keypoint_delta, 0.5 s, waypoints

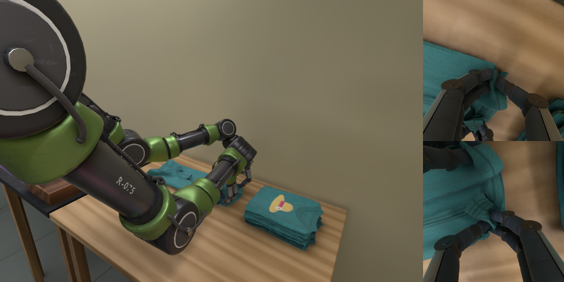R 68 536 758, 9 99 10, 73 0 -69, 0, tips 0 -12 144, 12 3 146, -12 1 147. L 122 537 852, 0 100 1, 96 0 -29, 0, tips 0 9 145, 12 -8 147, -12 -8 146. Base. Camera 557, 1 38 93, 100 -3 0

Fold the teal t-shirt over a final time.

R488472506501501498501501498t500523488i500482490m500481489 L490473506496500502504500499t500475485i500520490m500520490 B500500500
